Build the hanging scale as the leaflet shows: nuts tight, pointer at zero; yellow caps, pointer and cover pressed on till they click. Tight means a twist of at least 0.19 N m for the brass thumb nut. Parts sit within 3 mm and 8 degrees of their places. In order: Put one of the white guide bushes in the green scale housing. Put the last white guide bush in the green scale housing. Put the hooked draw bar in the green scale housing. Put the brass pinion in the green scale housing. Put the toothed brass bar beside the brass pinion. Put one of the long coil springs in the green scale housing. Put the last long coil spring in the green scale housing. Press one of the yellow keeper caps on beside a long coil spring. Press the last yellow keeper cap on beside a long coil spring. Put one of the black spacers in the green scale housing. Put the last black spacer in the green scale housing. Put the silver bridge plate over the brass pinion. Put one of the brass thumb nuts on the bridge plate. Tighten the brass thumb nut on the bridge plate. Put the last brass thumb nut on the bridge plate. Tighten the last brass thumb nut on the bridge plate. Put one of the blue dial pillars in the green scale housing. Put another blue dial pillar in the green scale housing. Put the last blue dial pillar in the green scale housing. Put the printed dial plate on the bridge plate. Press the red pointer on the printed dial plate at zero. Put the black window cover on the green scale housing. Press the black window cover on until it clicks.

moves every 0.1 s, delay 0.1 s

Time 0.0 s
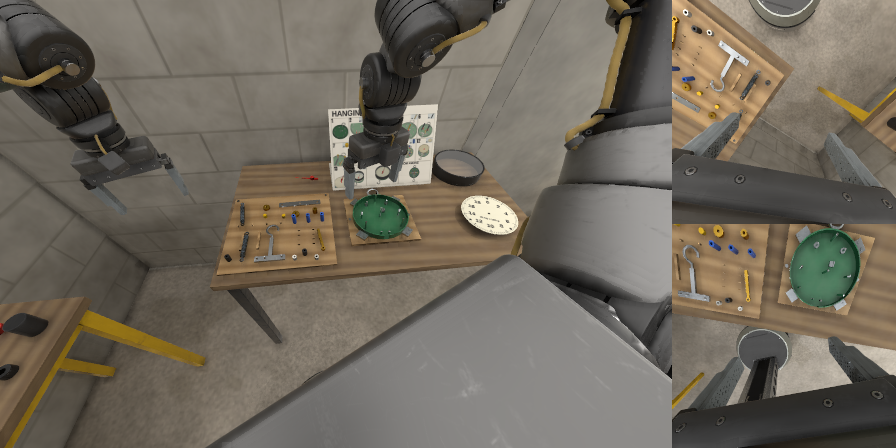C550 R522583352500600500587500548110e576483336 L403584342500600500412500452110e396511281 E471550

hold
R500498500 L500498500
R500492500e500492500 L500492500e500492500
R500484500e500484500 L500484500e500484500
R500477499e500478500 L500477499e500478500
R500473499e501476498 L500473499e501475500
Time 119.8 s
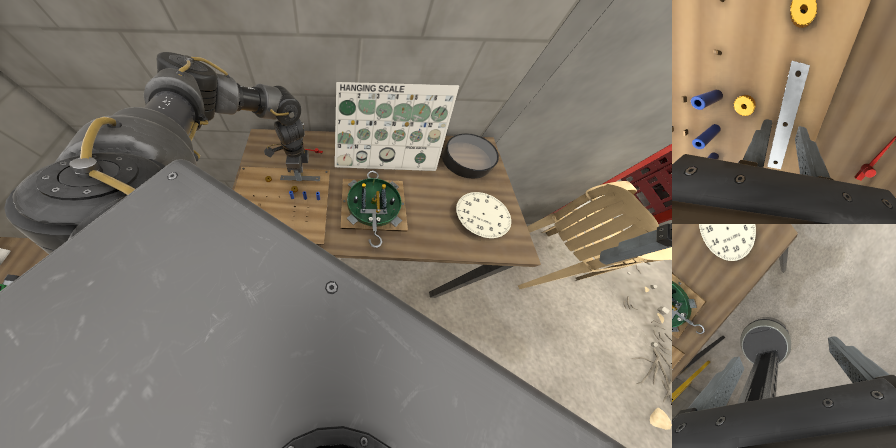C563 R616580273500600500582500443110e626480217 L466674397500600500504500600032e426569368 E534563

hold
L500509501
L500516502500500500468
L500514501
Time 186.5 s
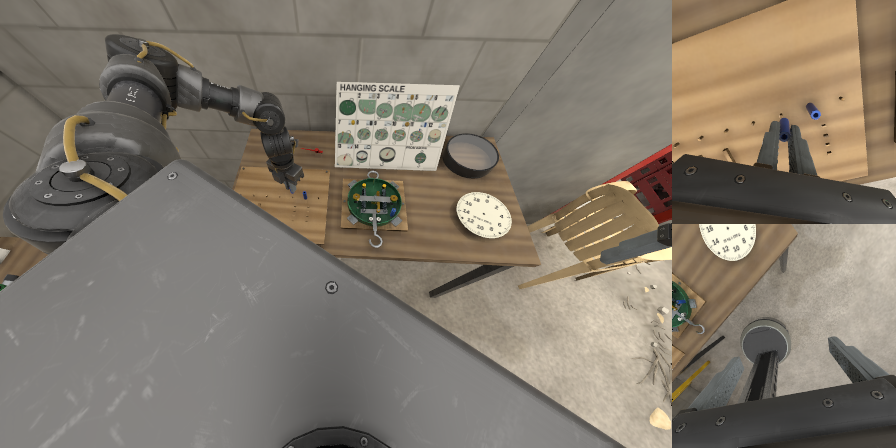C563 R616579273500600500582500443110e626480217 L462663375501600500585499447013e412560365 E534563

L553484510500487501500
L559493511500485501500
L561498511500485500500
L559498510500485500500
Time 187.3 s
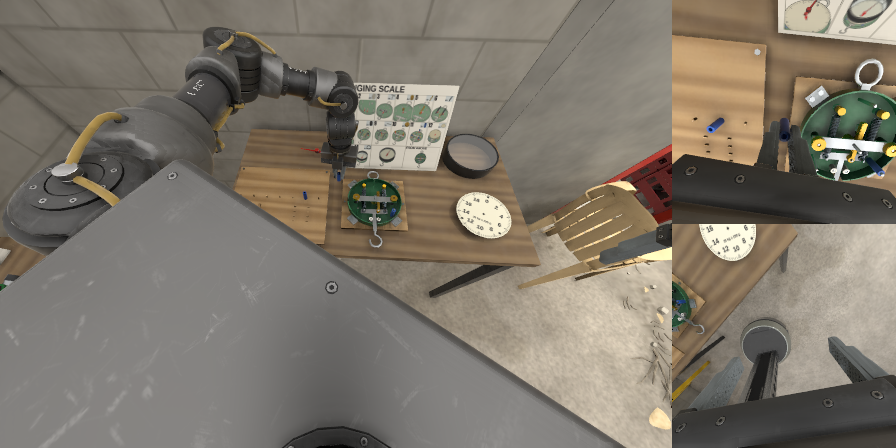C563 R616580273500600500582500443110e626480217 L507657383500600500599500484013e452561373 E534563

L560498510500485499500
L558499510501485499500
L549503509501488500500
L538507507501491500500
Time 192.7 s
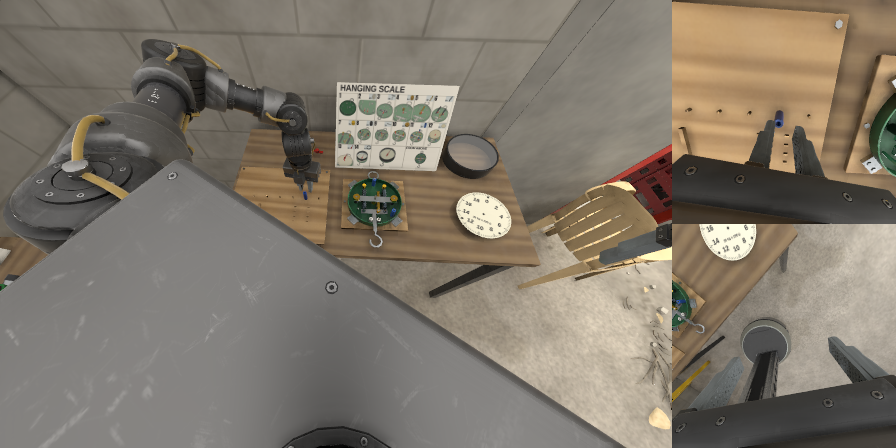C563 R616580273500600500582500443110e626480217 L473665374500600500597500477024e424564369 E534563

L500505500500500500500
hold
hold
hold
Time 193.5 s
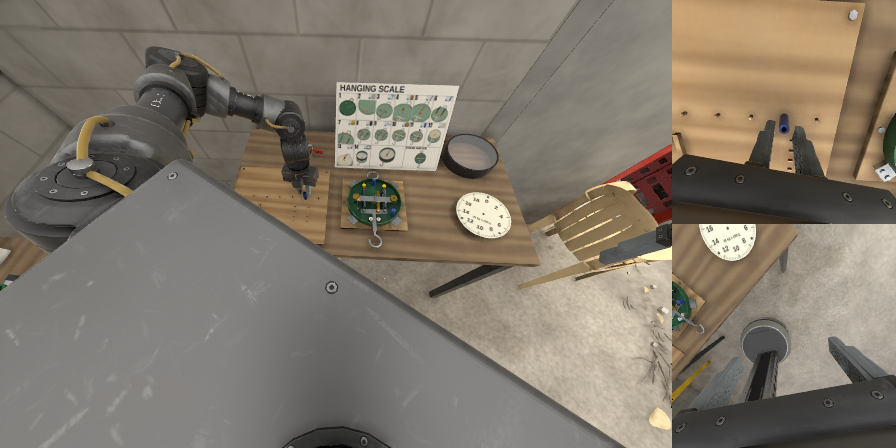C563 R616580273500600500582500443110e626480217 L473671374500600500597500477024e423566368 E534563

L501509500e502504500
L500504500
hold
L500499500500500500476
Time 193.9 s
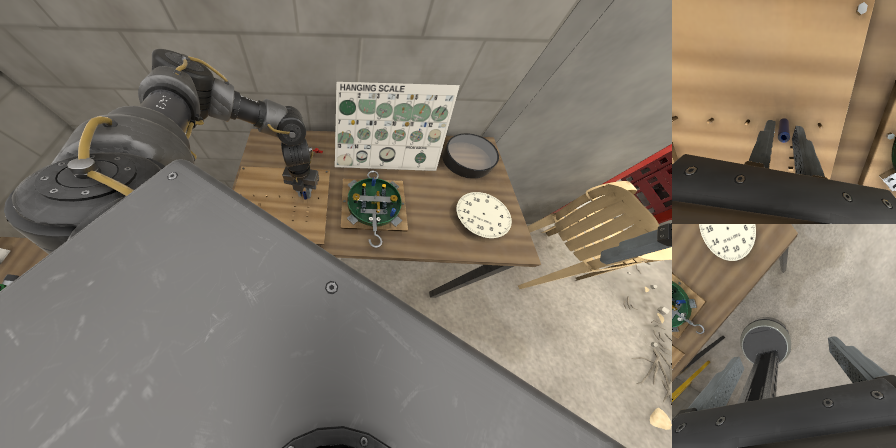C563 R616579273500600500582500443110e626480217 L473674374500600500597500477024e424567368 E534563

hold
hold
L500500500
hold
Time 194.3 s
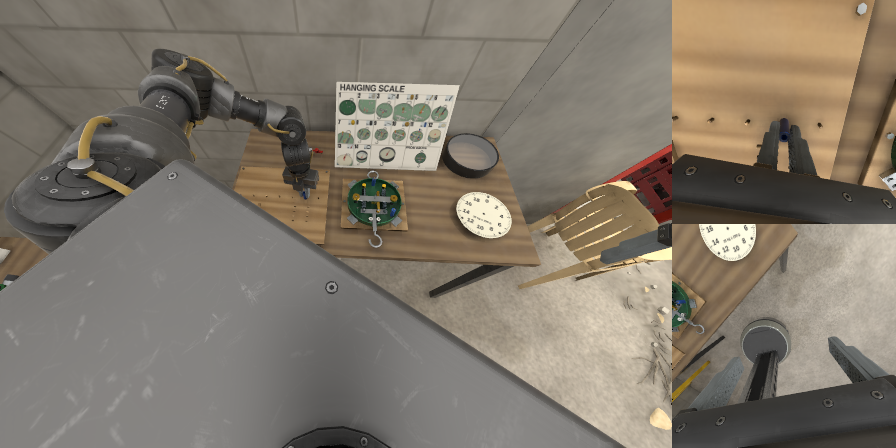C563 R616579273500600500582500443110e626480217 L472673374500600500597500477013e424567368 E534563

hold
L500494500
L500487500
L502476499
L506469497
L519467493500500500500
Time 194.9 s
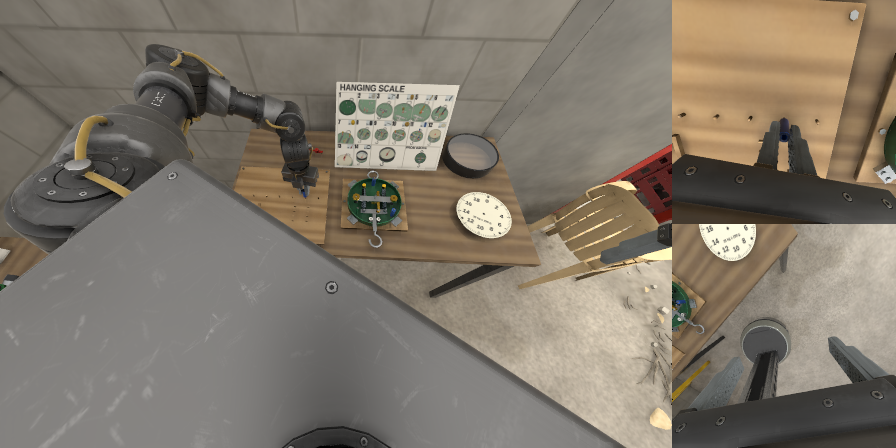C563 R616580273500600500582500443110e626480217 L473668374500600500597500477013e423565368 E534563

L533471487
L545482483
L553491481e550500510
L555497480e554501508
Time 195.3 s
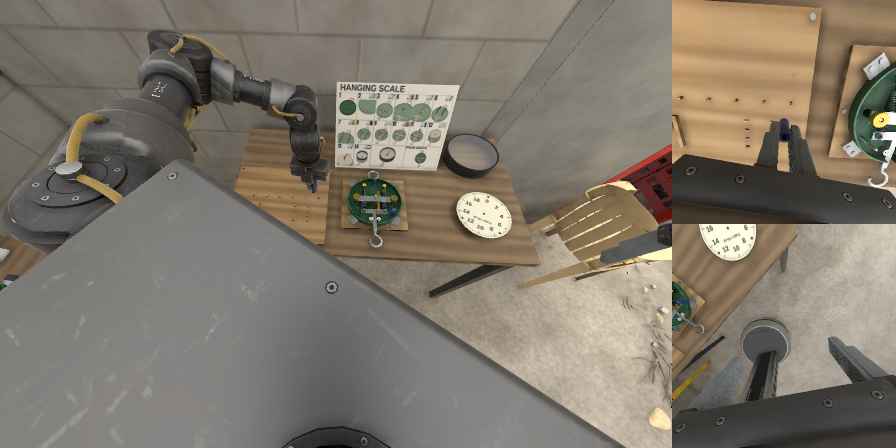C563 R616579273500600500582500443110e626480217 L484657369500600500597500477013e431561371 E534563

L554497480
L553497480
L551498480e555500498
L543503483e550498496
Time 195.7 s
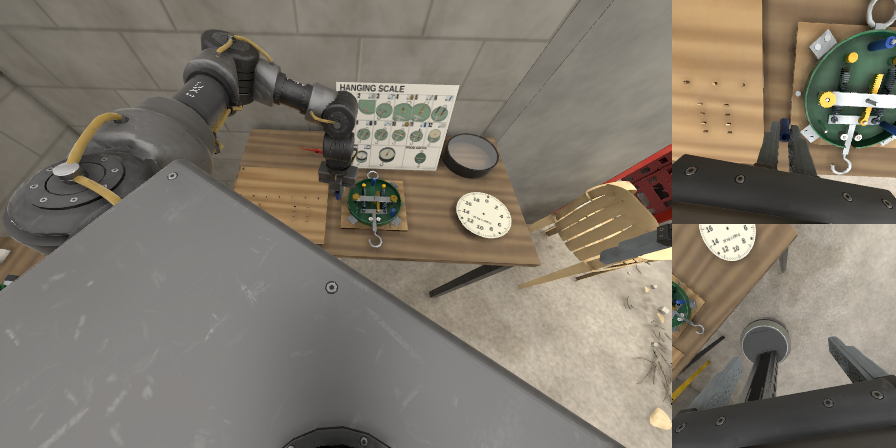C563 R616580273500600500582500443110e626480217 L506656361500600500597500477013e452562373 E534563

L533507487e538500495
L518509493
L507507498
hold
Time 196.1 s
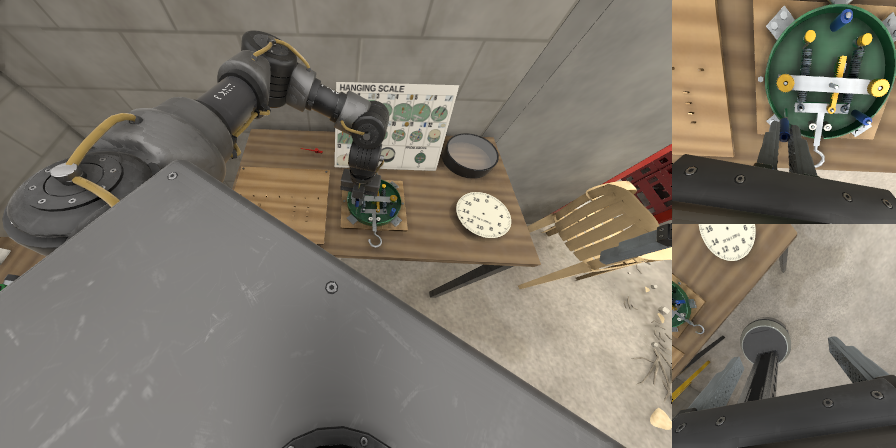C563 R616580273500600500582500443110e625480217 L520658356499600500597500477013e468562371 E534563

L498502500
hold
L500500500
hold
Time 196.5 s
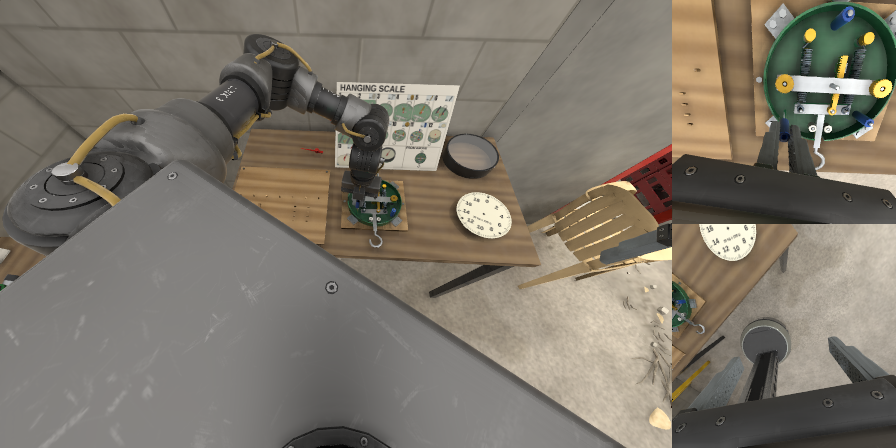C563 R616580273500600500582500443110e626480217 L520660356500600500597500477013e469563371 E534563

hold
L500501500
L501503499
L501504499
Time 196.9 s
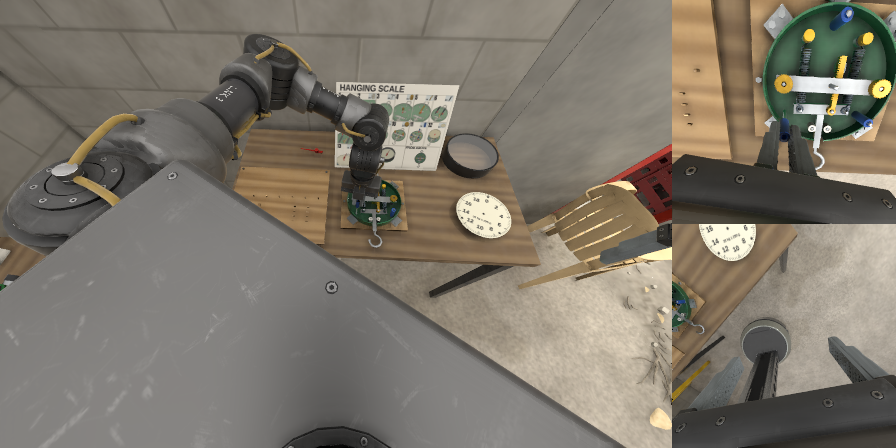C563 R616580273500600500582500443110e626480217 L520659356500600500597500477013e468563371 E534563

L501504499
L501504500
L500504500
hold
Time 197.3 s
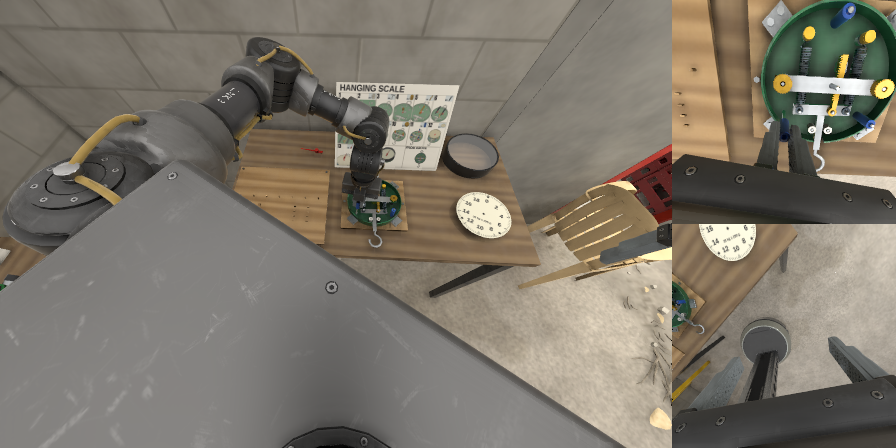C563 R616580273500600500582500443110e626480217 L521661356500600500597500477013e469564371 E534563

hold
hold
hold
L500506500
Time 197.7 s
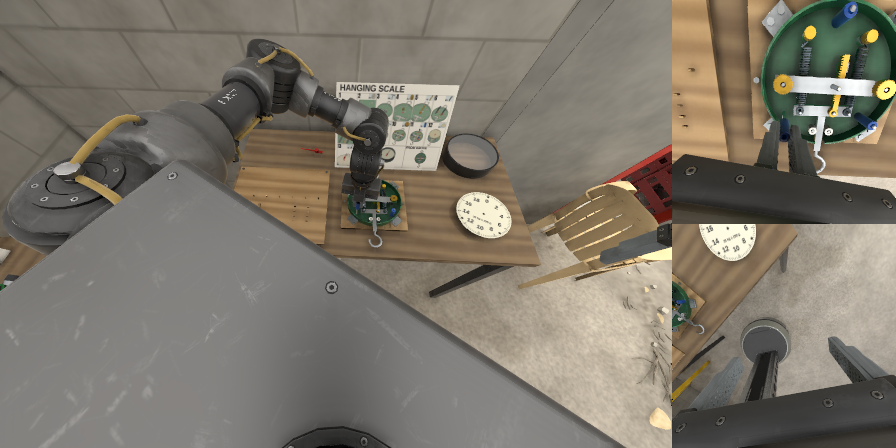C563 R616580273500600500582500443110e626480217 L521662356500600500597500477013e469565370 E534563

L500513500
L500519500
L500520500
L500517500
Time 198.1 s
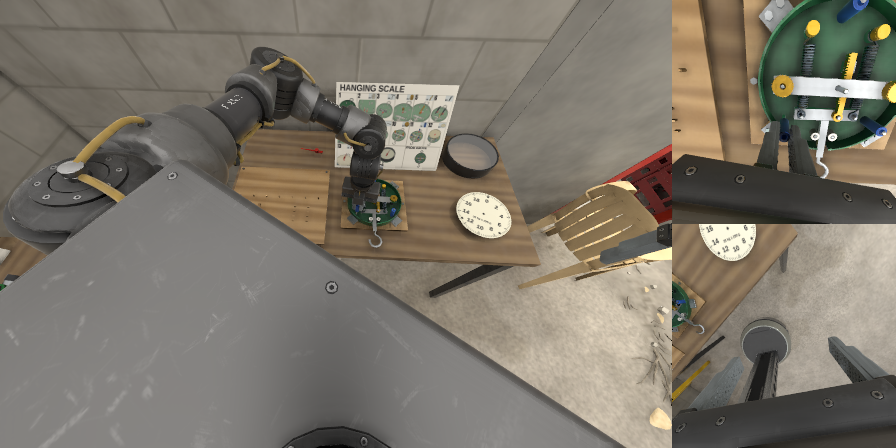C563 R616580273500600500582500443110e626480217 L521667356500600500597500477013e470568370 E534563

L500513500
hold
hold
L500500500
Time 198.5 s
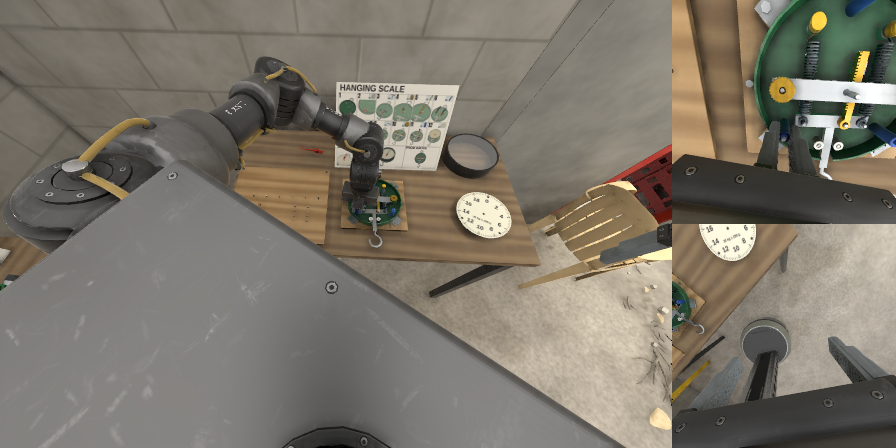C563 R616580273500600500582500443110e626480217 L521672356500600500597500477013e470571369 E534563

hold
hold
L500500500500500500510
L500500500500500500505
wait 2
L500498499
L500494499
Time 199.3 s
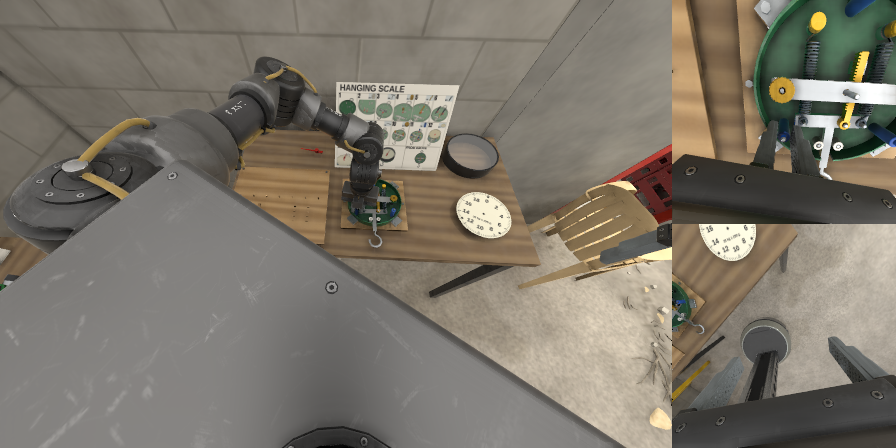C563 R616580273500600500582500443110e626480217 L521672356500600500597500477018e470571369 E534563

L500489500
L500484500
L500478500500498500500
L500473500500494500500
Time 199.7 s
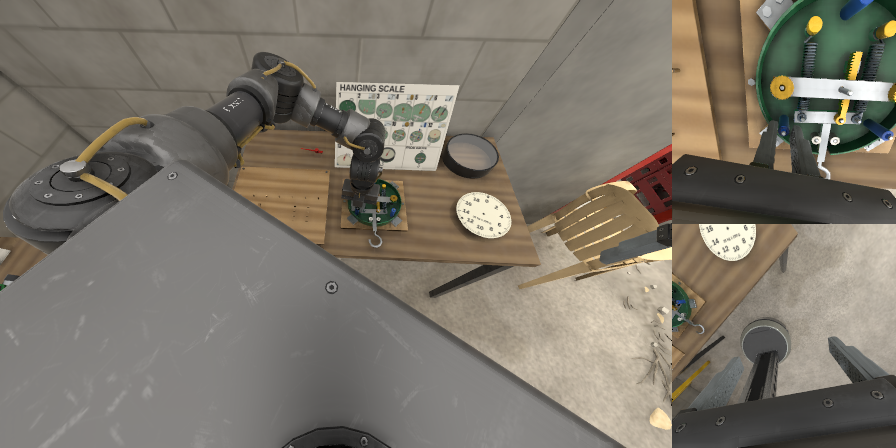C563 R616580273500600500582500443110e626480217 L521668356500600500597500477018e469569369 E534563

L501474500500490500500
L502480499500487500500
L502487498500485500500e503492501
L502491498500484500500
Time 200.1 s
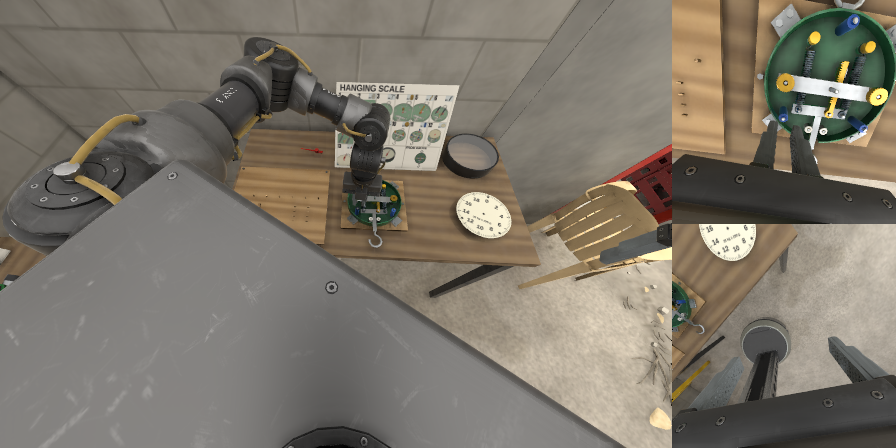C563 R616580273500600500582500443110e626480217 L521658356500600500599500489018e468564371 E534563

L502492498500484500500
L501492499500485500500e504489501
L501494499500488500500e505487501
hold
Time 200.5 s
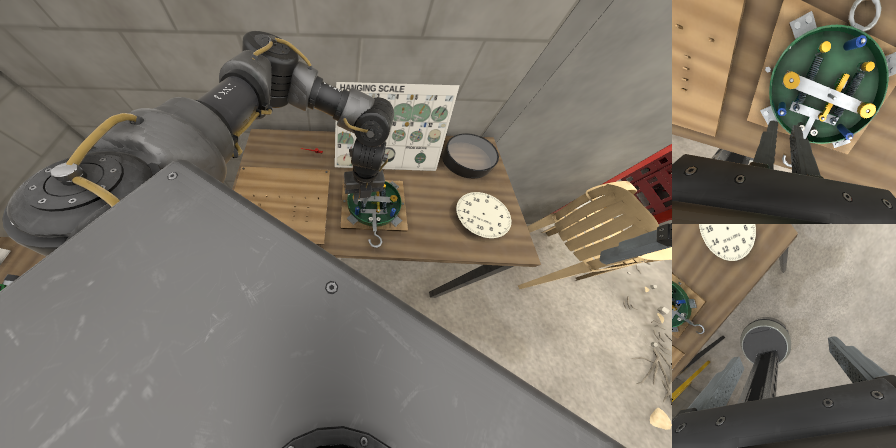C563 R616580273500600500582500443110e626480217 L522655355500600500599500511018e469561371 E534563

hold
hold
hold
B508500498
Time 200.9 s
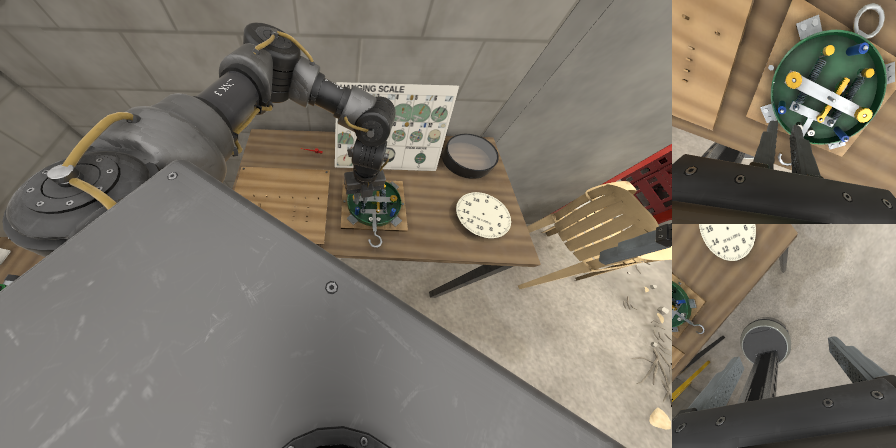C563 R616580273500600500582500443110e626480217 L522654355500600500599500516018e470559371 E534563

B521500495
B535500490
B546499486
L504503505 B554499484
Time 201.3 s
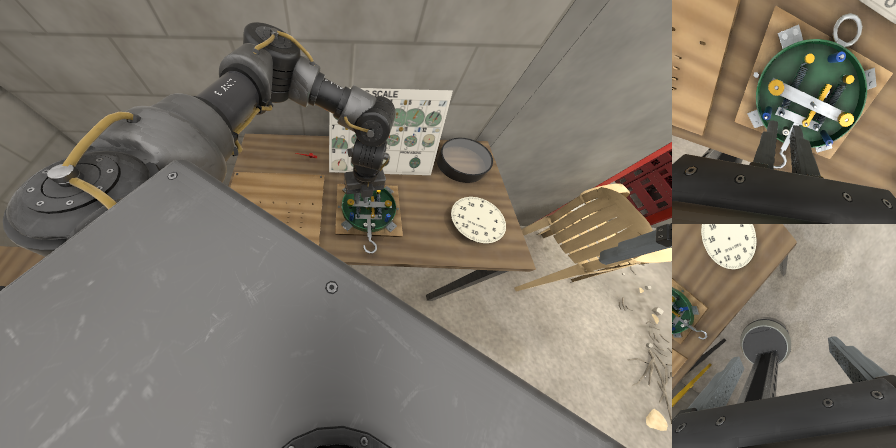C563 R616579273501600501582500443110e626480217 L522654355501600501599499516018e469559371 E534563

B559499485
B559499486
B553499486
B545499488
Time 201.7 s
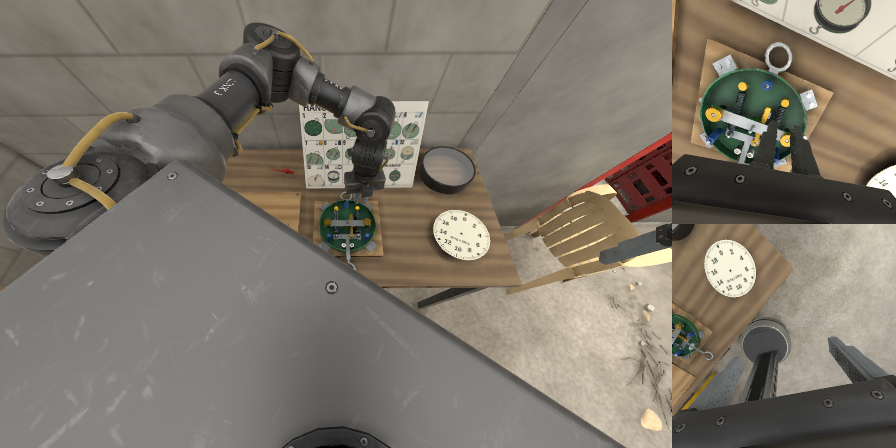C563 R616580273500600500582500443110e624480215 L522654355500600500599500516018e467559368 E534563

B533500492
B520500496
hold
hold
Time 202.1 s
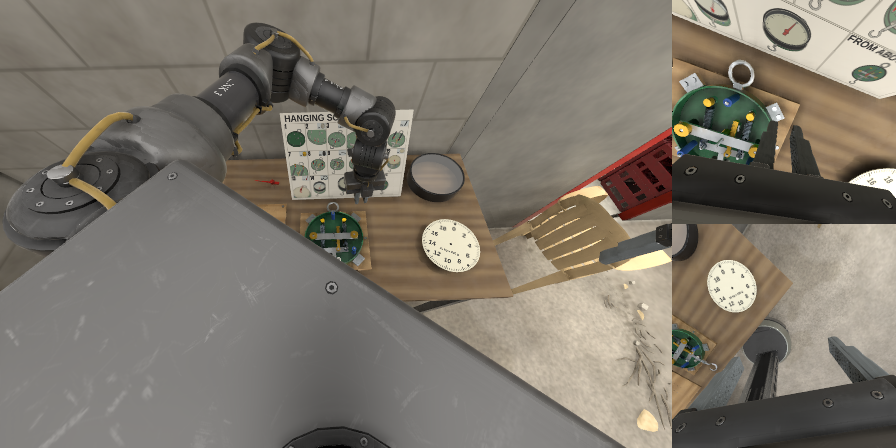C563 R616580272500600500582500443110e624480216 L521655354500600500599500516018e468559370 E534563

hold
hold
hold
hold
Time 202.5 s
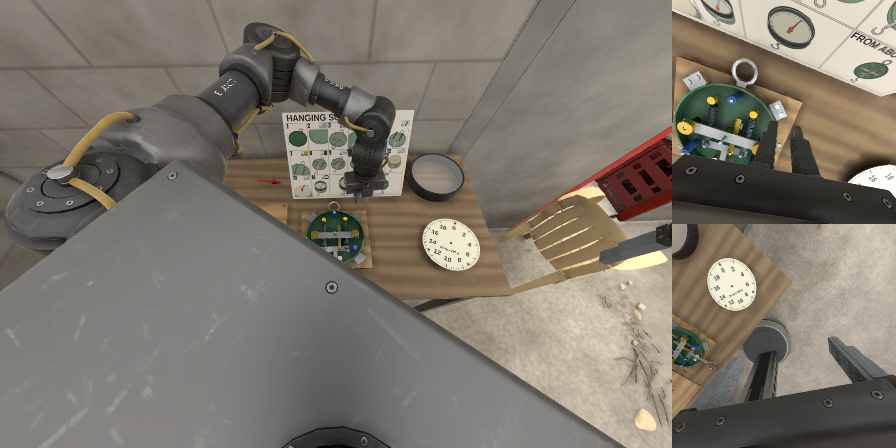C563 R616580273500600500582500443110e626480218 L522654355500600501599500516018e470559372 E534563

hold
hold
hold
hold
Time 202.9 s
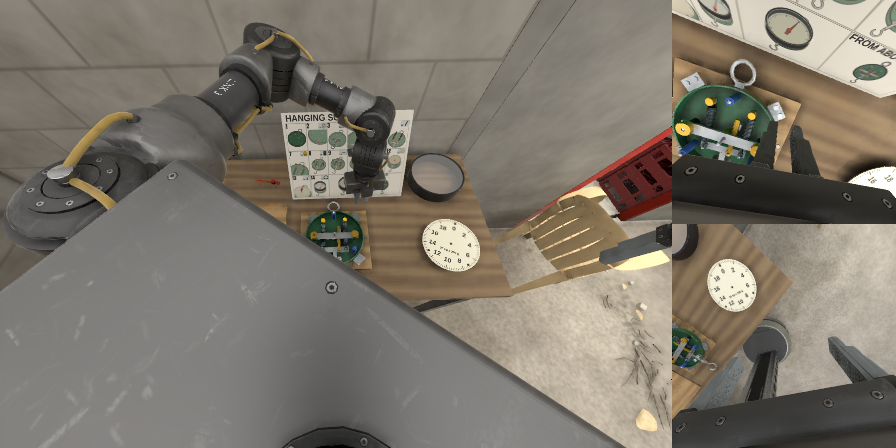C563 R616580273500600500582500443110e626480217 L522654355500600500599500516018e470559371 E534563

hold
hold
R502500500
R504499498501500501500
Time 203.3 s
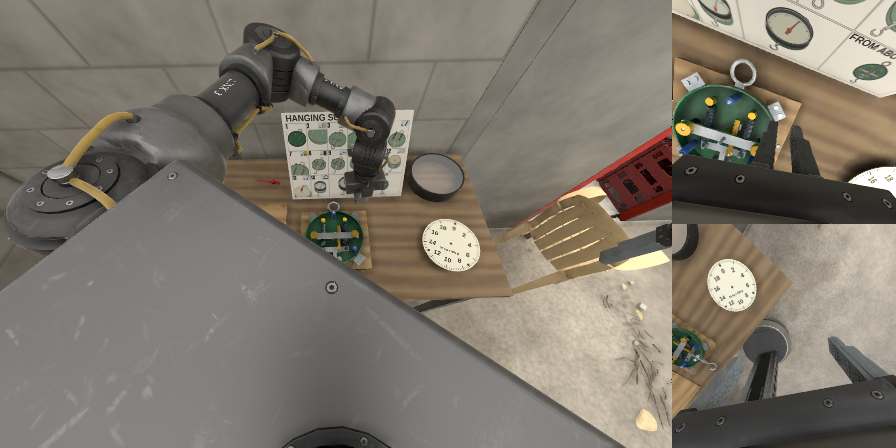C563 R616580273500600500582500443110e626480217 L522654355500600500599500516018e470559371 E534563

R508498496503500501500
R513497494504500501500e504502481
R517497493505500502500e504502477
R520498493507499502500e506505472
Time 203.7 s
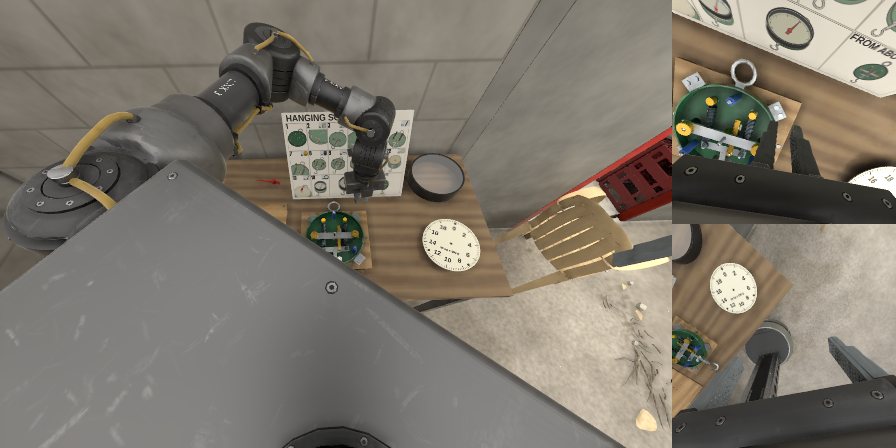C563 R620579271499600504582504443110e627481213 L522654355500600500599500516018e470559371 E534563

R523498491508499502500e508509467
R524499488509499503500e508512463
R526501486510499503500e509516459
R527504484511498503500e510521456
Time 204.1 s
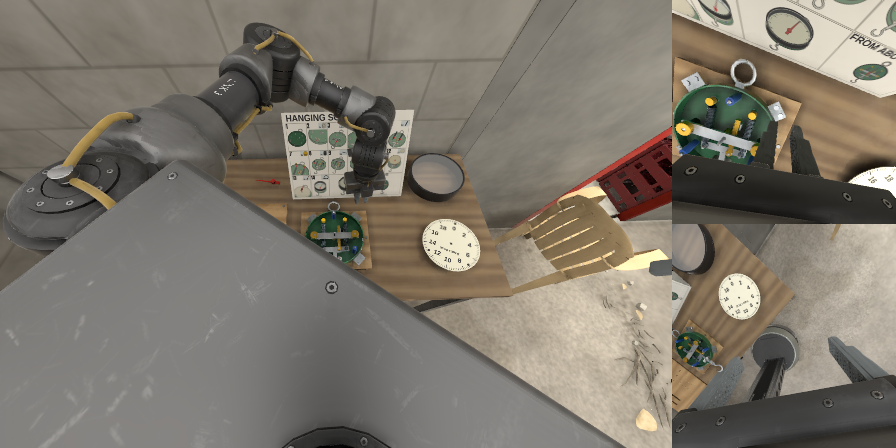C563 R629579267494599515583513446110e630484200 L522654355500600500599500516018e470559371 E534563

R527507484513497503500e509526454
R526511484514496503500e509531453
R524516484515496503500e508537453
R521521486516495503500e508543456
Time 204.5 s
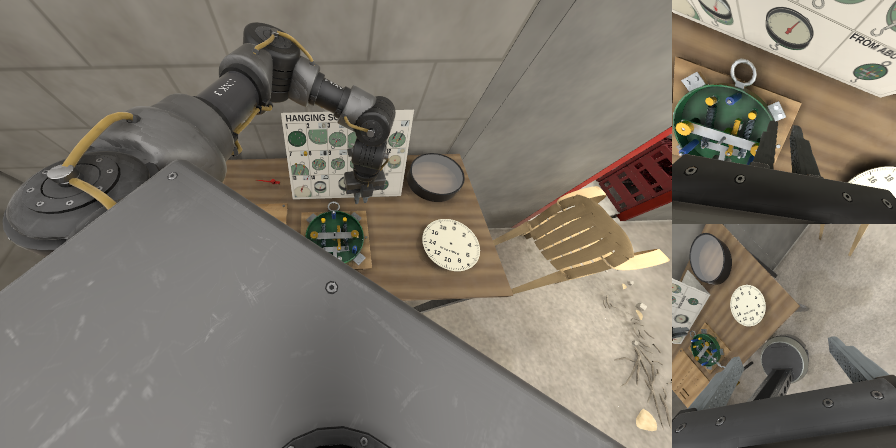C563 R640582261489594533584527453110e634495181 L522654355500600500599500516018e470559371 E534563

R517526489517494503500e508550459
R511531494518492502500e508558465
R505538500519491501500e507564470
R499541507519490500500e506567478
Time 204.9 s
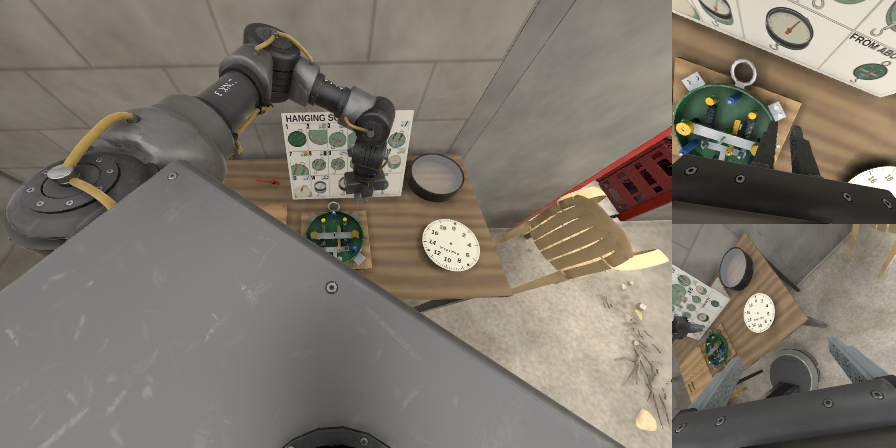C563 R646593257481582553587540470110e637515164 L522654355500600500599500516018e470559371 E534563

R492545515519489500500e506573488
R484547523518488499500e506573498
R477550530517488499500
R471551535515488498500e504571518
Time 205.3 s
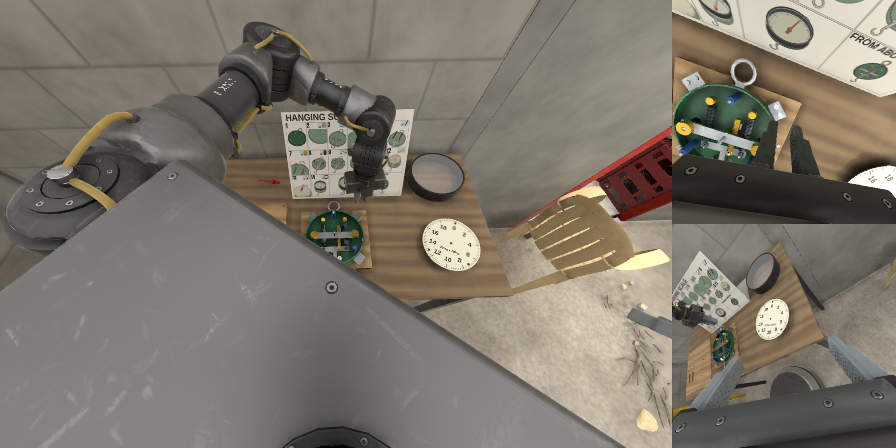C563 R642611264471567569590544496110e640542159 L522653355500600500599500516018e470558372 E534563

R464552542512486498500e507551534
R458557545509483496500e511539547
R448562550506480497500e509552559
R452550546501479495500e507541562
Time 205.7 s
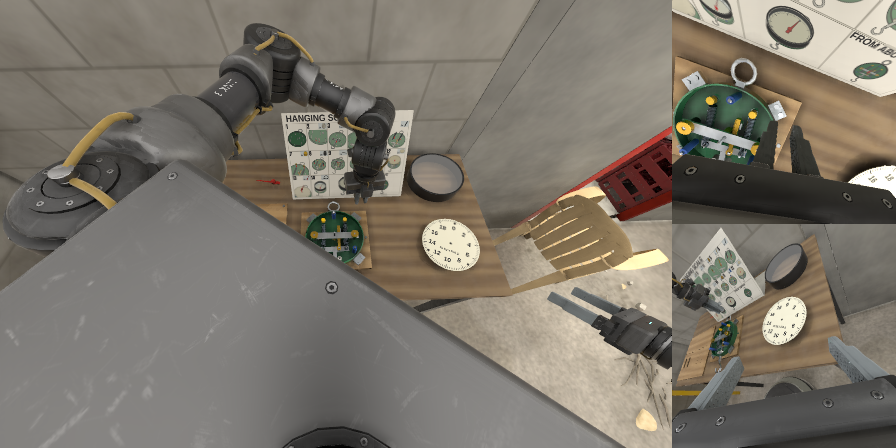C563 R628633280458557571589541521110e642570169 L522654355500600500599500516018e470559372 E534563

R456541539498479493500e505529563
R457535535498478491500e505518567
R459529532497477489500e504508569
R464525529497475487500e502499571
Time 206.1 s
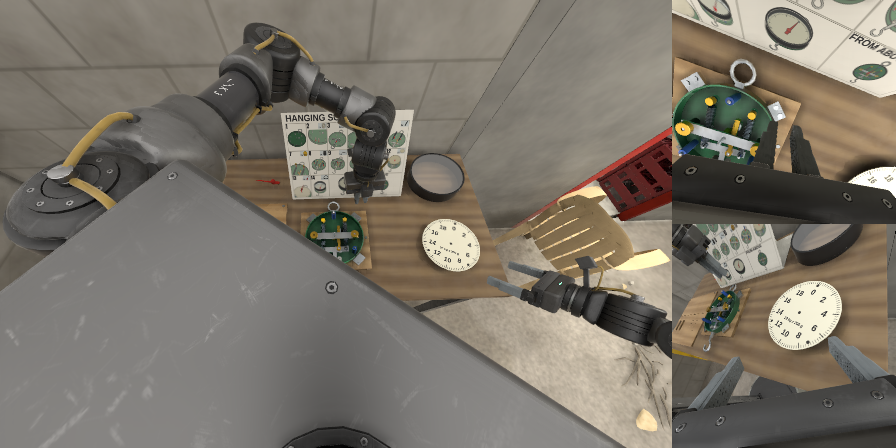C563 R610649296444562555582533546110e644584195 L522654355500600500599500516018e470559371 E534563

R471522526497475485500e500492570
R481518522497475483500e497485566
R490513519497476482500e495479564
R498508516497476480500e493473561
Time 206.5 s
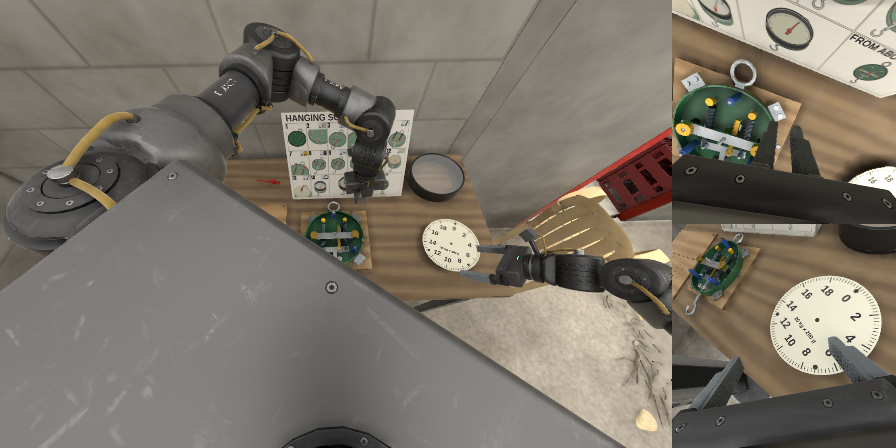C563 R599657306443576532567519572110e644581222 L522654355500600500599500516018e470559371 E534563

R506505514497478480500e491471556
R513501514497479480500e488470552
R520497514497481479500e487467546
R525492513497483479500e486467542
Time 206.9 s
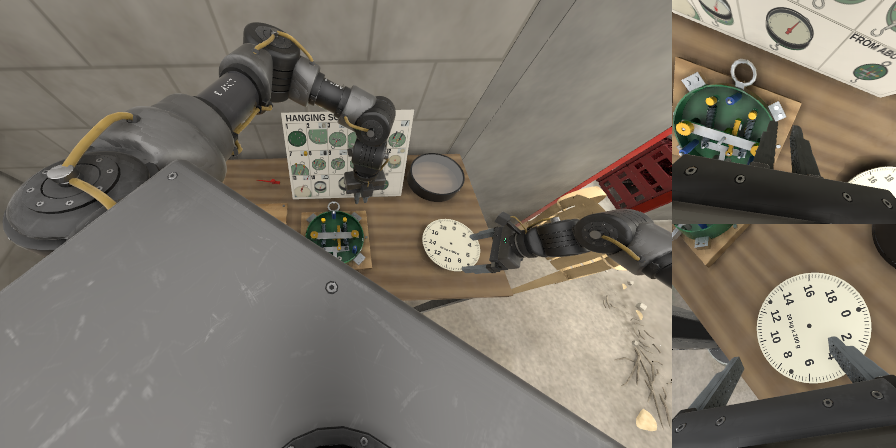C563 R602659312459590514545507589110e640570245 L522654355500600500599500516018e470559371 E534563

R527489511497485481500e487469533
R527486511497487483500e486470530
R526486510497489484500e486474524
R524485510498491486500e487475522
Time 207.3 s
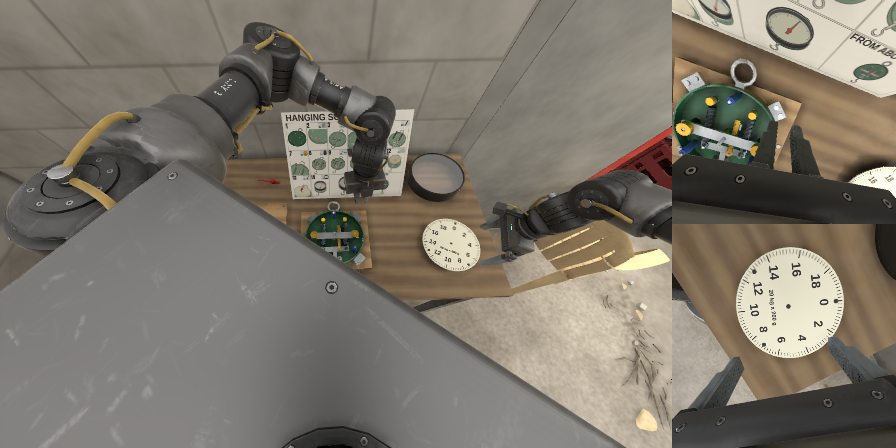C563 R613654317482598504527501596110e635558259 L522654355500600500599500516018e470559371 E534563

R522486508498492488500
R518487506499494490500
R513491504499496493500
R508494503499497495500
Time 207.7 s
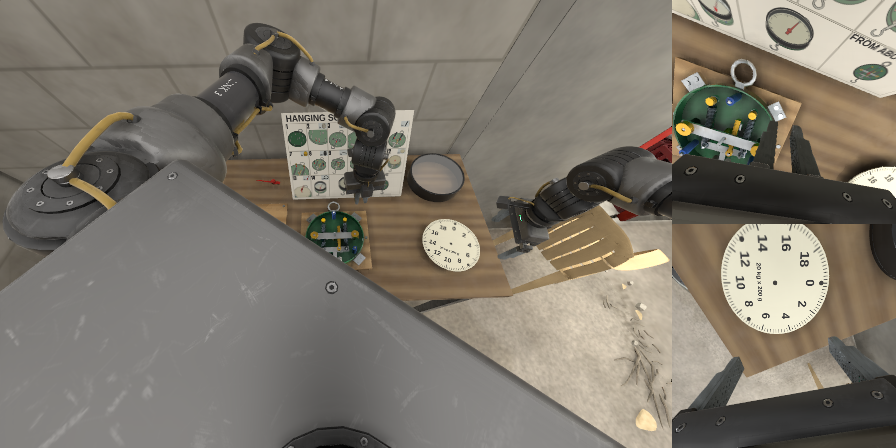C563 R622649320497600501516500599110e631549266 L522654355500600500599500516018e470559371 E534563

R504497501
hold
hold
R500504500500500500470 L508501496500494500540
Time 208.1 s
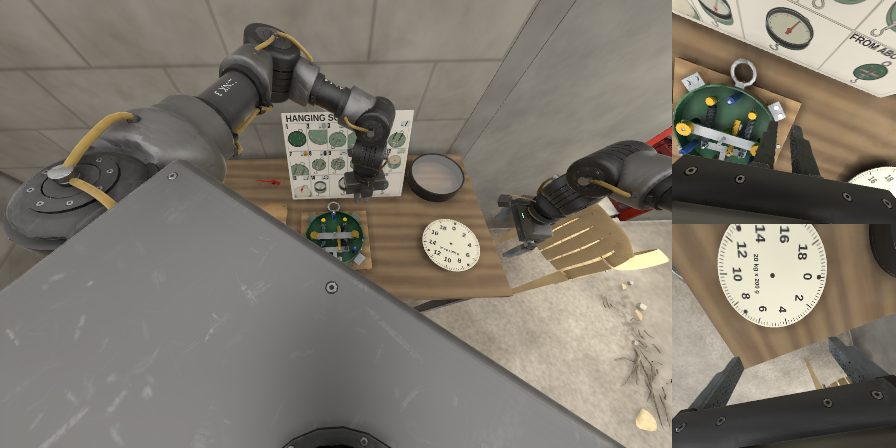C563 R623648320500600500514500599110e630548268 L522654355500600500599500516018e470559371 E534563

R500507500 L516503491500489500540
R500510500 L522505488500485500540
R500510500 L525506487500482500540
R500511500 L526506486500481500540
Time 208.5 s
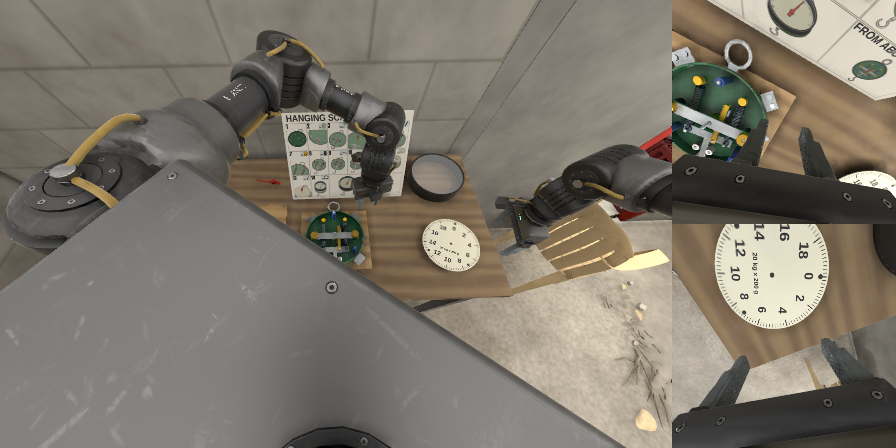C563 R623651320500600500514500599086e629550268 L528656351500600500595500531048e475561370 E534563

R499511500 L526506485500481500500
R499513500 L526506486500481500500e530503488
R500515500 L526506486500481500500e530498488
R500516500 L527505487501481500500e528500487
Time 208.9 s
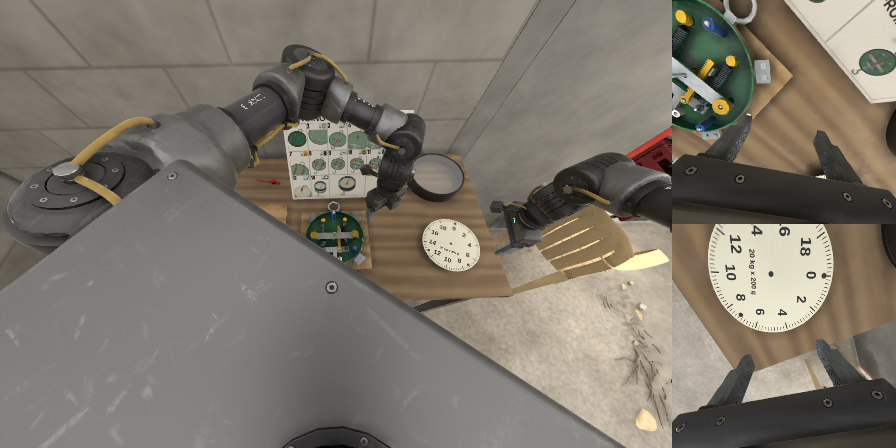C563 R623656320500600500514500599080e628553269 L539658346500600500583500556080e486565365 E534563

R500517499 L526506486501482500500e524507486
R500516499 L526506486500482500500e523509485
R500514500 L525506486500482499500
R500511500 L526506486500481499500
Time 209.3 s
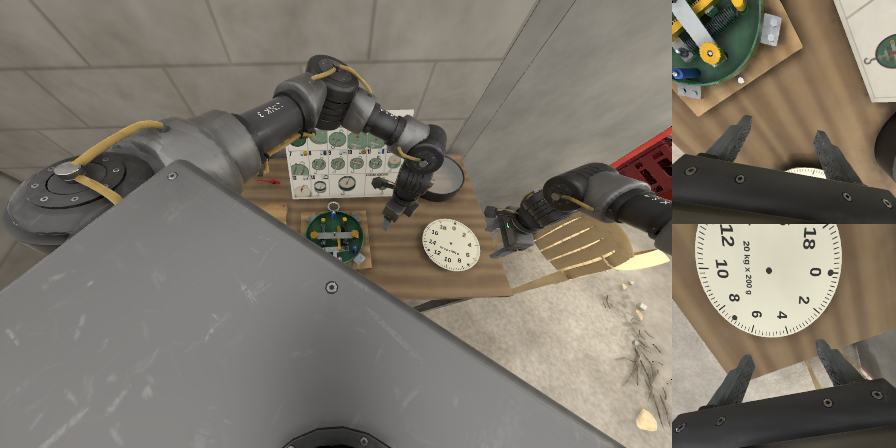C563 R623662320500600500514500599080e627557270 L550660340500600500566500576080e497566359 E534563

R499510500 L526506486500481500500
R500510500 L526506486500482500500
R500510500 L526506486501482500500
R500508500 L526507486500481500500
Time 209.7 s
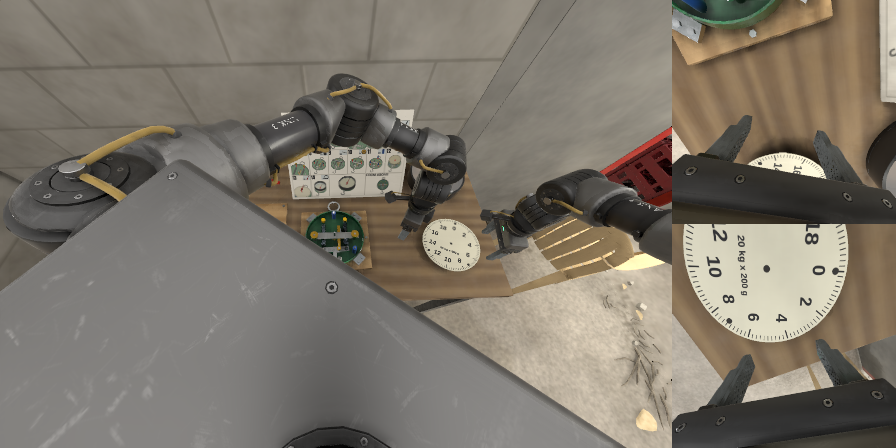C563 R623667320500600500515500599080e625561270 L560663335500600500544500590080e506570352 E534563

R500505500 L525507487500482500500
R500503500 L523510487500483499500
R499503500 L519513489501486499500
R499503500 L513511494501491499500
